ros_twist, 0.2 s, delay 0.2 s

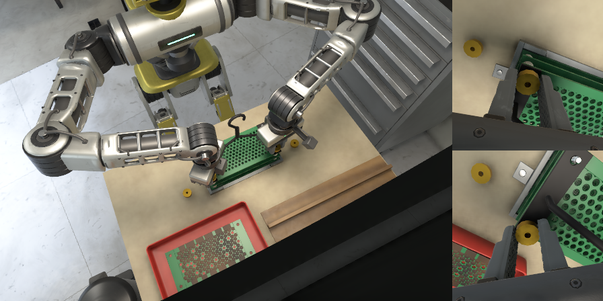R 409 -68 82, 0 0 -100, -70 71 0, 24. L 410 130 81, 0 0 -100, 14 -99 0, 24. Base. Camera 705 -120 850, -41 14 -90, 43 90 -5

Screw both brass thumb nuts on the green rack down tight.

right_twist: {linear: {x: 0.000, y: 0.000, z: 0.000}, angular: {x: 0.00, y: 0.00, z: -2.22}}
right_gripper: {position: 0.000}
left_twist: {linear: {x: 0.000, y: 0.000, z: 0.000}, angular: {x: 0.00, y: 0.00, z: -2.22}}
left_gripper: {position: 0.000}
cmd_vel: {linear: {x: 0.000, y: 0.000}, angular: {z: 0.00}}
